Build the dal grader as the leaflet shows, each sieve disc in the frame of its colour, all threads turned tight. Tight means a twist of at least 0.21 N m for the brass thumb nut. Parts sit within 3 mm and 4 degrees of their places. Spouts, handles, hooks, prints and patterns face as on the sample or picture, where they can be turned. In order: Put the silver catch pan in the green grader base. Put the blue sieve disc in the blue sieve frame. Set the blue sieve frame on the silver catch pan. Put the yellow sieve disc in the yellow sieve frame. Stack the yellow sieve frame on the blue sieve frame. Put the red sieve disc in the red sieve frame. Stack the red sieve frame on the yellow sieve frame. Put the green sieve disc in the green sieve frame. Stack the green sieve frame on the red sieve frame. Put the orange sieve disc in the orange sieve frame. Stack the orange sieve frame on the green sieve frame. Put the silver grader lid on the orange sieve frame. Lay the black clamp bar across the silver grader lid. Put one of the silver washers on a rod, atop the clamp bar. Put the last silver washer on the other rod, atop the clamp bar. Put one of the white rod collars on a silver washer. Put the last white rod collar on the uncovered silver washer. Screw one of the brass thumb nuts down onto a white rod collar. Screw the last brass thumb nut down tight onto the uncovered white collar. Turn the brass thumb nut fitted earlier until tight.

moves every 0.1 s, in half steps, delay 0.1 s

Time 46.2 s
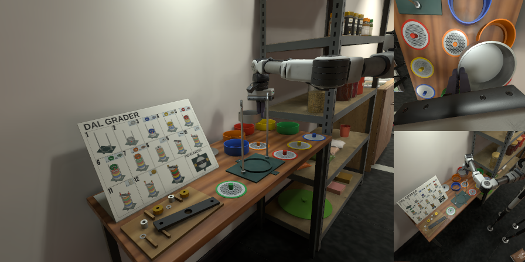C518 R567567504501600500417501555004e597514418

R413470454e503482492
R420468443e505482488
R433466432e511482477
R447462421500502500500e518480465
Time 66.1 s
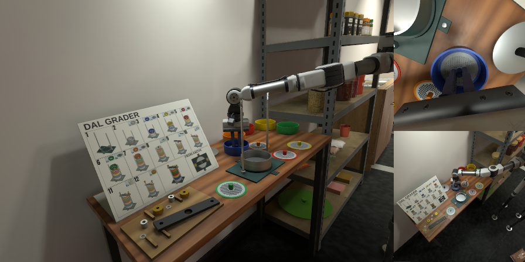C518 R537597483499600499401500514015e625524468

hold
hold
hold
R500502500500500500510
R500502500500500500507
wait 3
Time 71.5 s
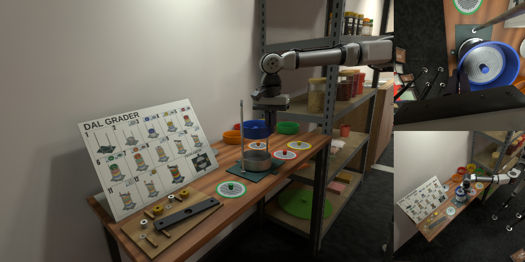C518 R560570436501600500419501559004e650508429

R500570500e502536498
R500546500e498520500
R500524500
R500510500
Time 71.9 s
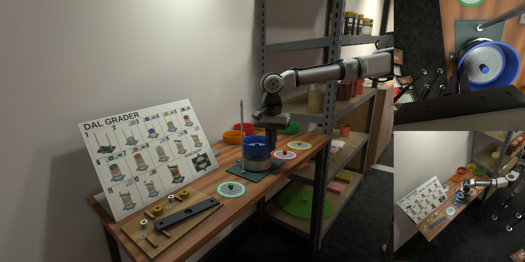C518 R560582436501600500419501559004e650513429

hold
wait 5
R498500500
R496504500
R496506500
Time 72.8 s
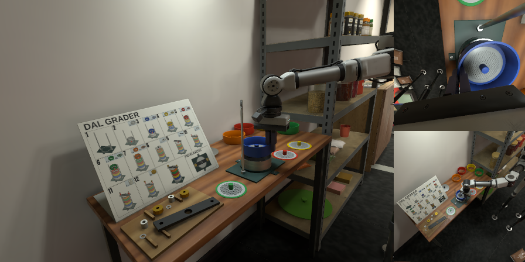C518 R560582436501600500419501559004e649514430

R496508500
R498508498
R498508500
R500508500
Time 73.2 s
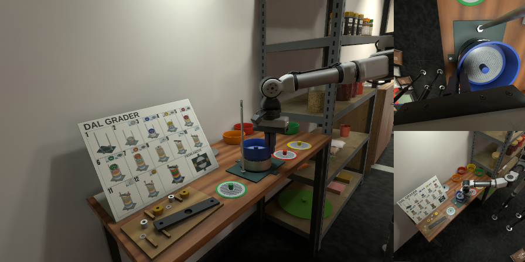C518 R559584435501600500419501559004e649515430

R500510500
R500510500
R500510500
R500506500
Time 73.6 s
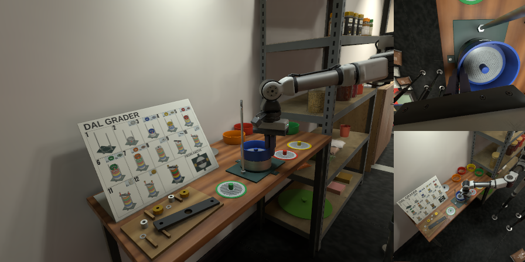C518 R559586436501600500419501559004e649516430

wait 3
R500502500
hold
R500502500
R500502500
hold
hold
R500502500500500498530
hold
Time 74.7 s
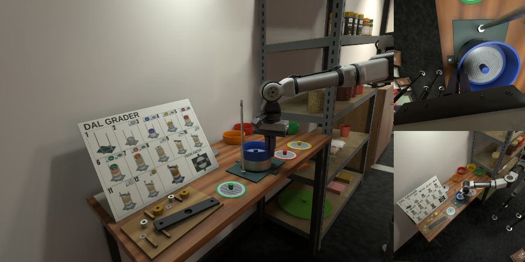C518 R559587435500600500419500559004e649517430

hold
hold
hold
hold
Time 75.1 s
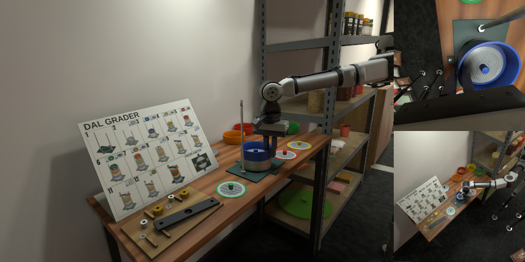C518 R559587435501600500419500559028e649517430

hold
hold
R500494500
R500486500
R500472500
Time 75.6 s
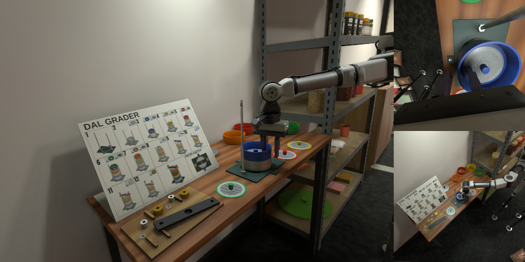C518 R559586435501600500419501559034e649516430

R500460500
R500458500
R500468500
R500480500
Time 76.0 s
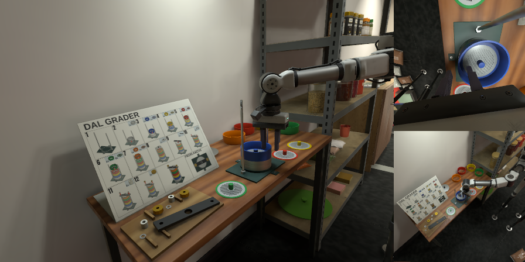C518 R559578436501600500419501559034e649512430

hold
hold
hold
Re500482502
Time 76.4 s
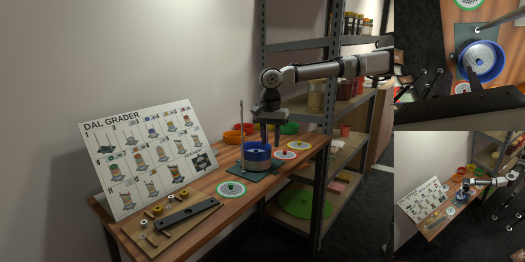C518 R559576435501600500419501559034e649512430

Re498460506
R500498500e497450510
Re495448514
Re493448518
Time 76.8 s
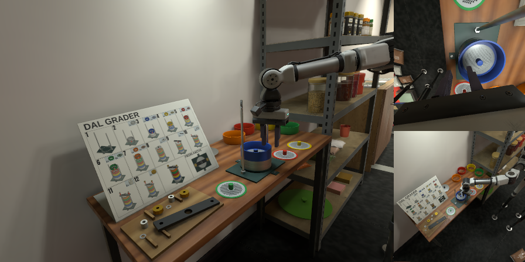C518 R559577436501600500419501559034e648502432

R500498500e491452521
R498498500e492456525
Re490460527
Re490462529
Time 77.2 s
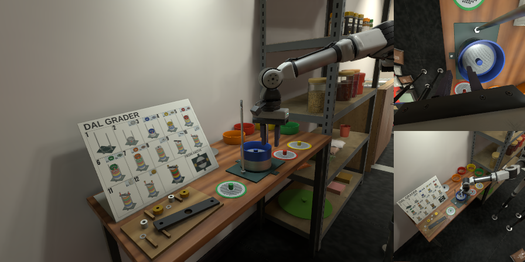C518 R559577436501600500419501559034e646493437

R500498500500502502500e493468520
Re499484508
R500500500500500500500
hold
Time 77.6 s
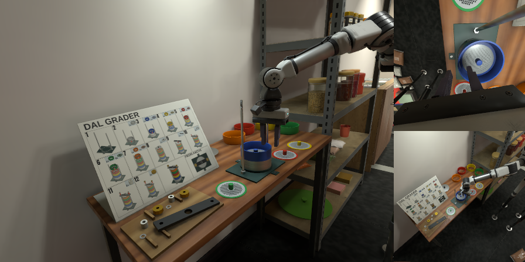C518 R559577435500600500419500559034e645489440

hold
R502498500
R508490499
R518484499500504500500
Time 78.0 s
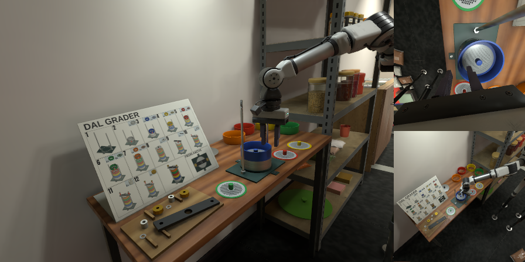C518 R559576435501600500419500559034e645488440

R542488499500508500500e540482465
R566498500500514500500e560488444
R581508517500520500500e572494437
R585516541500526498500e570508439
